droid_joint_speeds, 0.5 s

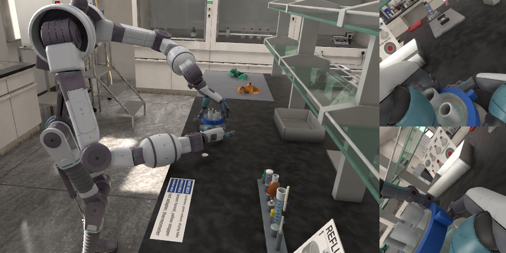R joints 21 17 -21 90 89 -32 21, 672 16 879, 5 99 -10, 99 -6 -12, 116, tips 10 6 155, 33 108 157, 6 176 138. L joints 88 37 -100 108 37 -62 74, 672 28 930, 0 0 -100, -97 23 0, 117, tips 21 12 151, 30 -128 154, 6 -123 154. Torso joints 547. Base. Camera 364 -1474 1512, 11 92 -39, 99 -11 3

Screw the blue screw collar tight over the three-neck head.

[0.00, 0.00, 0.00, 0.01, 0.00, 0.00, 0.01, 0.15, 0.000, 0.000, 0.000, 0.000, 0.000, 0.000, 0.000, 0.000, 0.000, 0.14, 0.07, -0.15, -0.08, 0.36, 0.57, -0.80, 0.18, 0.001, -0.010, 0.001, 0.000, 0.006, 0.001, 0.000, 0.005, 0.000, -0.002, 0.000, 0.000, 0.000]
